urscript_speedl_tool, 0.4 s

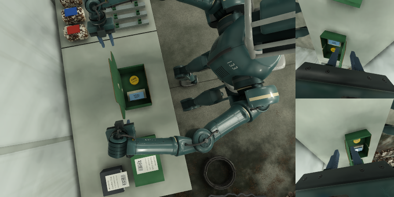R -195 769 383, 8 94 -34, 98 -2 19, 36. L -109 768 -4, -4 93 36, -98 3 -20, 36. Base. Camera 1822, 0 99 14, 100 0 0

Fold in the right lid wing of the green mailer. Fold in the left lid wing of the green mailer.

speedl(in_tool([0.000, -0.001, -0.001, 0.00, 0.00, 0.00]), a=5) # right
rq_move(171) # right
speedl(in_tool([-0.004, 0.014, 0.001, 0.00, 0.00, 0.00]), a=5) # left
rq_move(172) # left
set_base([0.000, 0.000, 0.000])
